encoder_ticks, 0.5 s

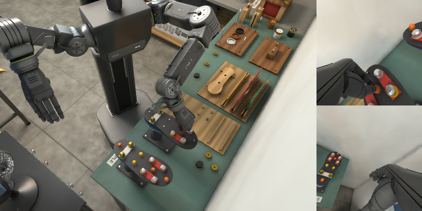R joints 6 122 24 100 -64 75 -158, 434 -368 476, 0 0 -100, 100 0 0, 81, tips 13 -10 103, 18 89 104, 3 90 105, -11 90 102, -24 88 86. L joints 114 8 -118 86 78 -71 98, 587 -3 208, 0 0 -100, -96 -30 0, 0, tips 13 -35 104, 14 -44 106, 6 -37 58, -8 -34 52, -18 -33 47. Torso joints 662. Base. Camera 891 -315 1015, -47 30 -83, 52 85 2
2116,3440,2323,3190,1317,2905,254,81,13,-10,103,18,89,104,3,90,105,-11,90,102,-24,88,86,3343,2140,710,3026,2931,1243,3164,0,13,-35,104,14,-44,106,6,-37,58,-8,-34,52,-18,-33,47,662,0,0,2048

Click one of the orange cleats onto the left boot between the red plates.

2111,3442,2324,3186,1318,2903,252,81,13,-10,103,18,89,104,3,90,105,-11,90,102,-24,88,86,3326,2137,703,3022,2917,1251,3173,0,14,-44,101,16,-35,103,6,-37,55,-9,-35,49,-17,-34,45,662,0,0,2048
